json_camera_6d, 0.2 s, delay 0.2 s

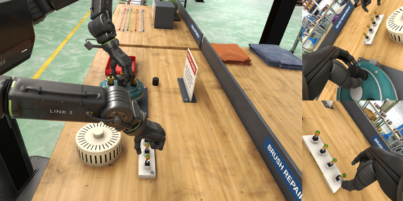R -5 133 625, -7 83 56, 91 -18 38, 30, tips 13 10 105, 12 69 105, 5 37 62, -9 33 56, -18 33 50. L -116 -81 851, -8 82 57, -87 -34 36, 35, tips 12 -15 104, 20 -63 105, 5 -63 105, -8 -34 54, -17 -33 48. Base. Camera 1435, 7 -82 -56
{"right": {"position": [-0.005, 0.133, 0.625], "rotation": [-0.419, -0.534, 0.734, 0.905, -0.184, 0.383], "gripper": 0.030, "thumb": [0.013, 0.010, 0.105], "index": [0.012, 0.069, 0.105], "middle": [0.005, 0.037, 0.062], "ring": [-0.009, 0.033, 0.056], "little": [-0.018, 0.033, 0.050]}, "left": {"position": [-0.116, -0.081, 0.851], "rotation": [-0.491, 0.465, -0.737, -0.867, -0.340, 0.363], "gripper": 0.035, "thumb": [0.012, -0.015, 0.104], "index": [0.020, -0.063, 0.105], "middle": [0.005, -0.063, 0.105], "ring": [-0.008, -0.034, 0.054], "little": [-0.017, -0.033, 0.048]}, "base": [0.000, 0.000, 0.000]}

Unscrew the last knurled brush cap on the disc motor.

{"right": {"position": [-0.006, 0.133, 0.625], "rotation": [-0.419, -0.533, 0.735, 0.905, -0.184, 0.383], "gripper": 0.031, "thumb": [0.012, 0.010, 0.105], "index": [0.012, 0.070, 0.105], "middle": [0.005, 0.037, 0.062], "ring": [-0.009, 0.033, 0.056], "little": [-0.018, 0.033, 0.049]}, "left": {"position": [-0.113, -0.082, 0.852], "rotation": [-0.986, 0.032, -0.162, -0.152, -0.568, 0.809], "gripper": 0.035, "thumb": [0.012, -0.016, 0.104], "index": [0.020, -0.063, 0.105], "middle": [0.005, -0.064, 0.105], "ring": [-0.008, -0.034, 0.055], "little": [-0.018, -0.032, 0.050]}, "base": [0.000, 0.000, 0.000]}
